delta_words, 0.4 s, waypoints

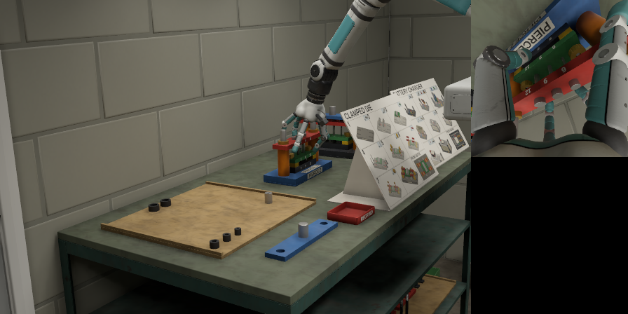R 204 427 1955, -28 94 20, -76 -34 55, 97, tips 0 -55 147, 106 -34 135, 33 46 146, -34 47 147, -111 -36 131. Base. Camera 544, -1 23 97, 100 4 0

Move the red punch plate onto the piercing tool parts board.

R left 4 away 2 tipnear 3 tipright 4 close 9t500507500i507498494m496494500r501500500l499499499 B500500500
